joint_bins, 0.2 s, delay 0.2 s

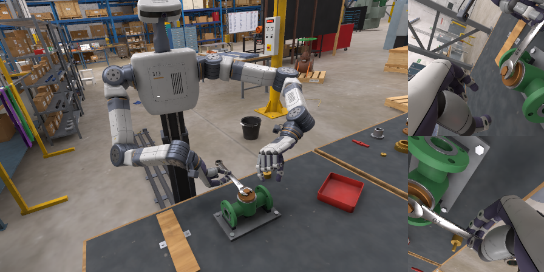R joints 32 5 -42 89 58 -81 133, 485 145 978, -9 98 -18, 0 -18 -98, 0, tips 14 40 124, 24 54 126, 6 55 125, -10 43 56, -22 42 51. L joints 67 60 -79 86 132 -40 -97, 618 245 1036, 47 -23 -85, -4 96 -28, 28, tips 15 -17 125, 15 -76 125, 6 -43 74, -10 -40 66, -22 -39 59. Torso joints 809. Base. Camera 1121 -59 1492, -87 17 -45, 24 97 -9

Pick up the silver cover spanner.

137 128 128 113 140 118 106 0 128 128 128 128 128 128 128 128 128 128 128 128 128 128 128 128 129 128 128 129 128 127 73 128 128 128 128 128 128 128 128 128 128 128 128 128 128 128 128 128 128 128
